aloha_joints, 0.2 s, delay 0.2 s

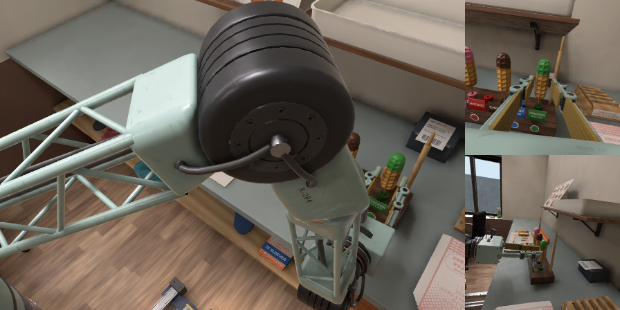R joints 46 64 108 -51 -78 6, 863 -485 930, 99 8 -12, 8 -100 0, 46. Torso joints 154. Camera 252 -576 1622, 48 47 -74, 65 -76 -7
[0.797, 1.111, 1.886, -0.896, -1.357, 0.111, 0.26, 0.154]

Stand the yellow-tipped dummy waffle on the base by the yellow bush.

[0.773, 1.007, 2.049, -0.863, -1.245, 0.099, 0.23, 0.154]
